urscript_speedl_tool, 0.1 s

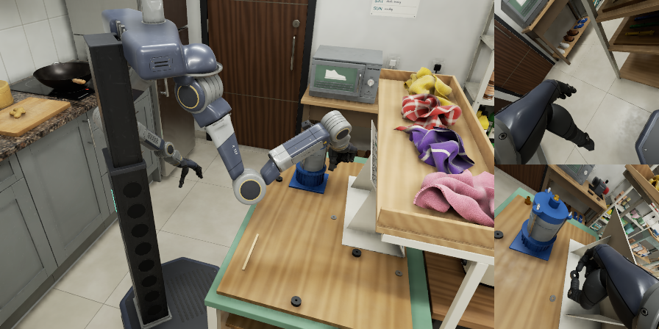R 308 656 1032, -1 100 0, 55 0 83, 6, tips 18 31 106, 18 61 108, 7 44 64, -10 42 57, -22 42 52. L -251 986 1421, 0 100 0, -72 0 -70, 96, tips 15 12 123, 21 -106 124, 4 -106 125, -13 -107 122, -28 -104 102. Base. Camera 1655, 1 53 85, 100 -2 0

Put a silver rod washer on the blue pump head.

speedl(in_tool([0.107, 0.197, -0.080, -0.07, 0.00, -0.37]), a=5) # right
rq_move(255) # right
set_thumb([0.000, 0.000, 0.000]) # right
set_index([0.000, 0.000, 0.000]) # right
set_middle([0.000, 0.000, 0.000]) # right
set_ring([0.000, 0.000, 0.000]) # right
set_little([0.000, 0.000, 0.000]) # right
speedl(in_tool([0.000, -0.004, 0.002, 0.00, 0.00, 0.00]), a=5) # left
rq_move(0) # left
set_thumb([0.000, 0.000, 0.000]) # left
set_index([0.000, 0.000, 0.000]) # left
set_middle([0.000, 0.000, 0.000]) # left
set_ring([0.000, 0.000, 0.000]) # left
set_little([0.000, 0.000, 0.000]) # left
set_base([0.000, 0.000, 0.00])
